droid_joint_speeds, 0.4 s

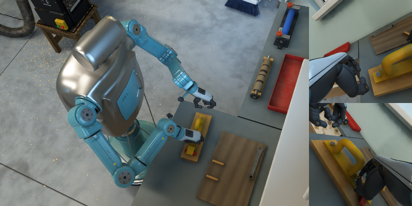R joints 49 30 -67 113 18 -79 55, 473 -72 44, 3 -1 -100, 96 27 2, 2, tips 17 34 107, 18 58 108, 6 44 64. L joints 29 22 -41 120 4 -94 64, 471 117 65, 4 -17 -98, -97 -26 0, 12, tips 18 -28 106, 18 -66 108, 6 -44 75. Torso joints 287. Base. Camera 740 -649 1473, -32 43 -84, 92 36 -16

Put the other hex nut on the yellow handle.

[-0.02, -0.02, -0.03, -0.04, -0.06, 0.02, 0.00, 1.00, 0.000, 0.000, 0.000, 0.000, 0.000, 0.000, 0.000, 0.000, 0.000, 0.00, 0.00, 0.00, 0.00, 0.00, 0.00, 0.00, 0.88, 0.000, 0.000, 0.000, 0.000, 0.000, 0.000, 0.000, 0.000, 0.000, 0.000, 0.000, 0.000, 0.000]
